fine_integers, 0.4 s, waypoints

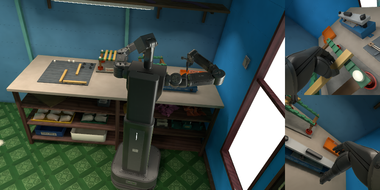R 451 -302 275, 0 0 -100, 100 0 0, 81, tips 13 -10 103, 18 89 104, 3 90 105, -11 90 102, -24 88 86. L 669 94 168, 0 0 -100, -27 96 0, 19, tips 13 -22 105, 18 -53 105, 3 -52 105, -10 -51 102, -23 -49 91. Base. Camera -1286 -170 1184, 80 11 -59, 20 -98 8
45111,-30181,27533,-22217,-22187,19,8060,1254,-1037,10329,1775,8899,10427,331,8962,10528,-1054,8990,10218,-2367,8784,8576,66851,9376,16761,-4314,31113,-13,1873,1271,-2152,10489,1757,-5344,10499,293,-5226,10504,-1040,-5106,10212,-2316,-4891,9140,0,0,0

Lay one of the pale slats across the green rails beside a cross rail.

45108,-30204,27522,-22221,-22188,30,8060,1252,-1034,10329,1776,8898,10428,330,8961,10529,-1056,8989,10218,-2367,8783,8577,66761,9611,16774,-4332,31096,2,414,1225,-3231,10255,1734,-4896,10347,316,-4854,10346,-984,-4817,10141,-2317,-4886,9142,3,-4,-1
